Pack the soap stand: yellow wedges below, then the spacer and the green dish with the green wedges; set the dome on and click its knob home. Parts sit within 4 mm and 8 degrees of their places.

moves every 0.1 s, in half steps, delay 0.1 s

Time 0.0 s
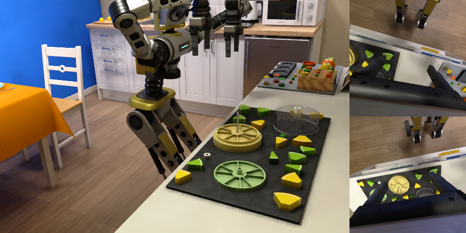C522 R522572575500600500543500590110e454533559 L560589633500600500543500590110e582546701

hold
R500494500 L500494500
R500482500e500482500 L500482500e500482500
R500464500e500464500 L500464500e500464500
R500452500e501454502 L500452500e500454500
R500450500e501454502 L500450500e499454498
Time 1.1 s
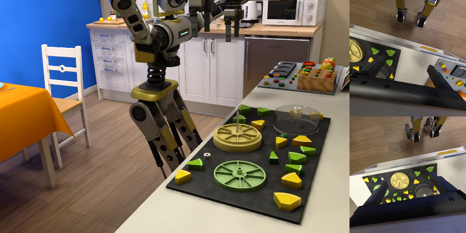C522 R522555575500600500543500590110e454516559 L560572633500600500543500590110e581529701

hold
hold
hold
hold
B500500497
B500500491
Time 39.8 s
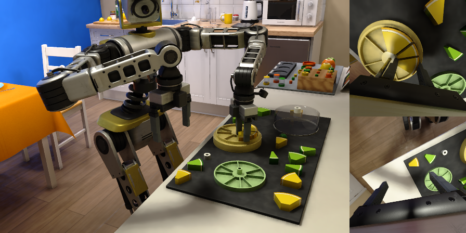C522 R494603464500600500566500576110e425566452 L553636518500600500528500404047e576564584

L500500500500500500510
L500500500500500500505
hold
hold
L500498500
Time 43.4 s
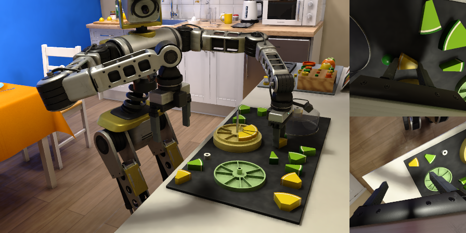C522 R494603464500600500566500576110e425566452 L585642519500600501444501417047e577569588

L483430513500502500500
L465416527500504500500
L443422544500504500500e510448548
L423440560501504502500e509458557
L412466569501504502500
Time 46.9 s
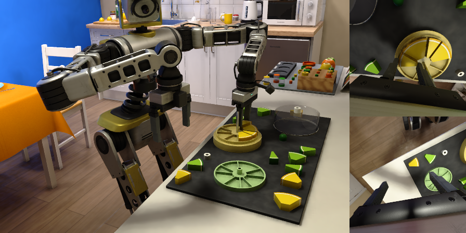C522 R494603464500600500566500576110e425566452 L557631539496600503440500420047e580562605

L500492500
L500494500
hold
hold
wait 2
L500502500502498503500
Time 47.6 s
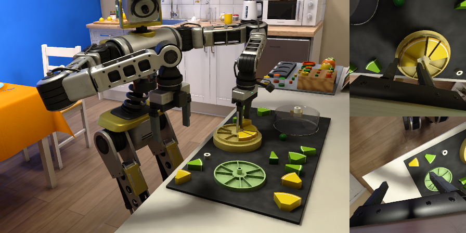C522 R494603464500600500566500576110e425566452 L557630539496600503440500420047e580562605

L497502502507498509500
L497504502509498511500
L498508501506500508500
L498512501504500505500
L498512501
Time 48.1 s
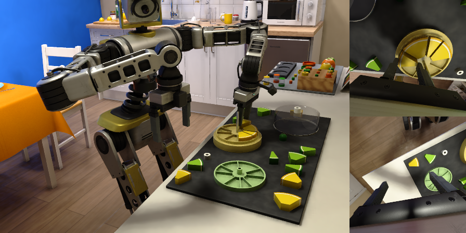C522 R494603464500600500566500576110e425566452 L556631539489599508441500419047e580563603

L500510500
L500510500
L500508500
L500506500
hold
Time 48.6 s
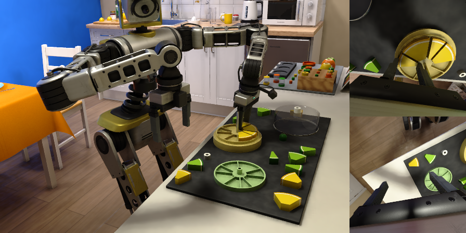C522 R494603464500600500566500576110e425566452 L556634539489599509441501419047e580564603

hold
L500500500
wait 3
L500500500500500500510
L500500500500500500505
hold
hold
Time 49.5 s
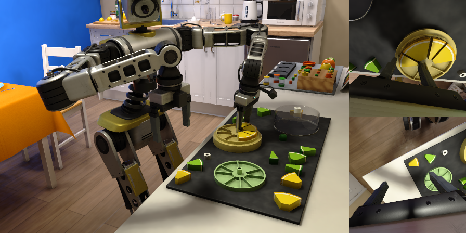C522 R494603464500600500566500576110e425566452 L556634540489599509441500419052e580564603

L501492502
L504474505502498499500
L518454514500488497500
L549440533501464494500
L577440554502440493503
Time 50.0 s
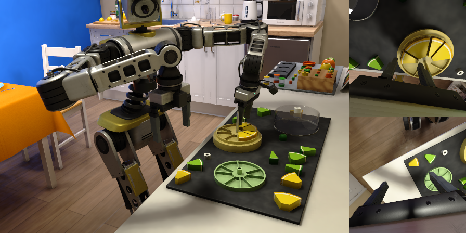C522 R494603464500600500566500576110e425566452 L559627542490599508447502415052e580560609

L594454566504422492500
L604472571504410489505
L609486575504406489500
L609496575503406490504e484498568
L610504574503408490500
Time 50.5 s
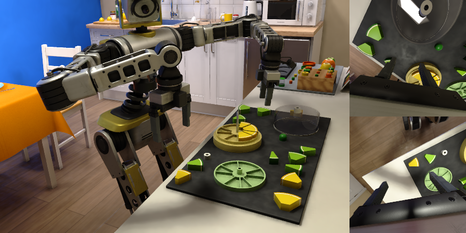C522 R494603464500600500566500576110e425566452 L586618560493600504522506403065e577558631

L609512572501408492500
L608524573499406493500
L602536570499414493500
L587554559499432493500
L564566544499454496500
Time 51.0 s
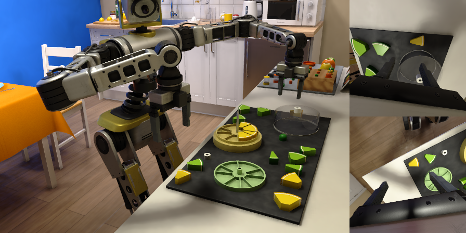C522 R494603464500600500566500576110e425566452 L614624580498600501587502451064e575562639

L533560523500478497500
L508544504499494498500
L500526497
L499512498
L499504498
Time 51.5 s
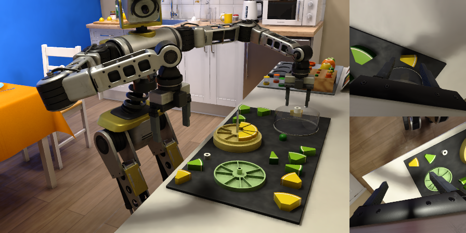C522 R494603464500600500566500576110e425566452 L621636584499600500594501466064e575565638

hold
hold
L500514497
L499526496e505502491
L499532496e504504489
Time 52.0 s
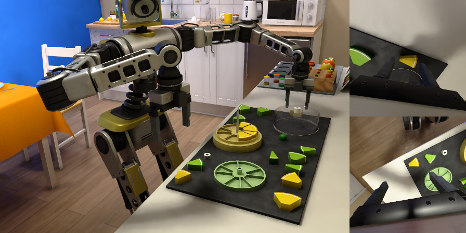C522 R494603464500600500566500576110e425566452 L620639583499600500594501465064e576566637

L499526498e504504492
L500520500
L500512500
L500506500500502500500
L500502500500502500460
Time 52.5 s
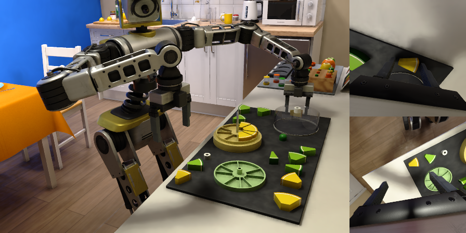C522 R494603464500600500566500576110e425565452 L620644583499600500594501465064e576567636

L500500500500500500460
L500500500500500500460
L500500500500500500490
L500496500500500500490
L500480500500500500490
L500454500
